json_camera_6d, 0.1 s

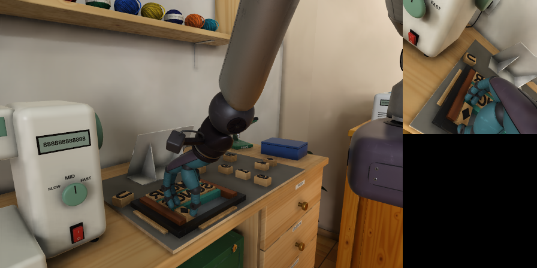R -39 152 522, 1 98 21, -72 -13 68, 44, tips 14 17 124, 24 75 125, 6 76 125, -10 43 56, -22 41 51. Base. Camera 1062, -1 -98 -20
{"arm": {"position": [-0.039, 0.152, 0.522], "rotation": [-0.693, 0.158, -0.704, -0.721, -0.135, 0.680], "gripper": 0.044, "thumb": [0.014, 0.017, 0.124], "index": [0.024, 0.075, 0.125], "middle": [0.006, 0.076, 0.125], "ring": [-0.010, 0.043, 0.056], "little": [-0.022, 0.041, 0.051]}, "base": [0.000, 0.000, 0.000]}

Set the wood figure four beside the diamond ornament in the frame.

{"arm": {"position": [-0.039, 0.152, 0.522], "rotation": [-0.693, 0.158, -0.704, -0.721, -0.135, 0.680], "gripper": 0.044, "thumb": [0.015, 0.017, 0.124], "index": [0.024, 0.076, 0.125], "middle": [0.006, 0.076, 0.125], "ring": [-0.010, 0.041, 0.062], "little": [-0.022, 0.039, 0.056]}, "base": [0.000, 0.000, 0.000]}
